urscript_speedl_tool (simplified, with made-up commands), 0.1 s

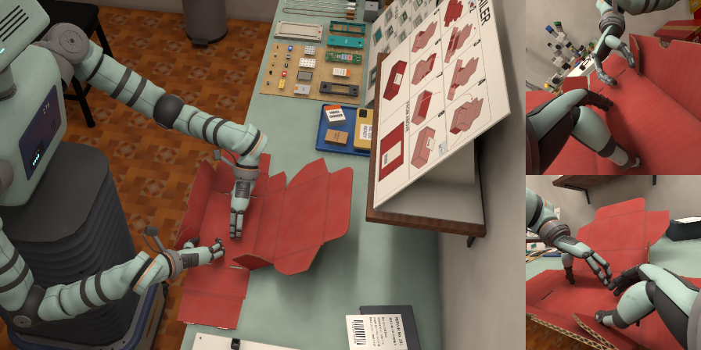R -140 1105 723, 13 57 81, 99 -1 -15, 38, tips 13 15 104, 18 65 105, 3 66 106. L -72 1121 800, -10 99 -3, 5 3 100, 81, tips 13 7 103, 18 -89 104, 3 -90 105. Base. Camera 1935, 0 76 64, 100 1 0

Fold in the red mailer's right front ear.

right: speedl(in_tool([-0.018, 0.042, -0.064, 0.00, 0.00, 0.00]), a=5)
right: rq_move(134)
right: set_thumb([0.000, 0.000, 0.000])
right: set_index([0.000, 0.000, 0.000])
right: set_middle([0.000, 0.000, 0.000])
left: speedl(in_tool([0.000, 0.000, 0.000, 0.00, 0.00, 0.00]), a=5)
left: rq_move(36)
left: set_thumb([0.000, 0.000, 0.000])
left: set_index([0.000, 0.000, 0.000])
left: set_middle([0.000, 0.000, 0.000])
set_base([0.000, 0.000, 0.00])
